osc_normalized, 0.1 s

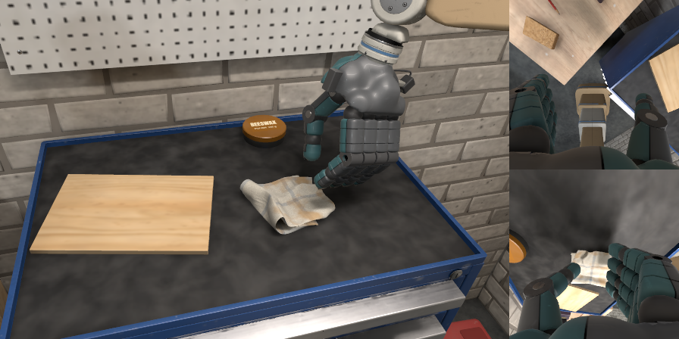R 396 -565 1039, 16 25 -96, -88 48 -2, 51, tips 0 -40 181, 43 37 183, 14 37 183, -14 37 183, -43 37 183. L 655 -26 1133, 0 0 -100, 0 -100 0, 156, tips 0 97 180, 43 -93 183, 14 -93 183, -14 -93 183, -43 -93 183. Camera 230 3 1456, 38 -70 -61, -87 -50 4

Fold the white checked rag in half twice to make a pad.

[0.002, 0.007, -0.024, -0.078, 0.039, 0.020, 0.41, 0.000, -0.005, -0.006, 0.000, 0.017, 0.000, 0.000, 0.017, 0.000, 0.000, 0.017, 0.000, 0.000, 0.017, 0.000, 0.000, 0.001, 0.000, 0.000, 0.000, 0.000, -1.00, 0.000, 0.000, 0.000, 0.000, 0.000, 0.000, 0.000, 0.000, 0.000, 0.000, 0.000, 0.000, 0.000, 0.000, 0.000]
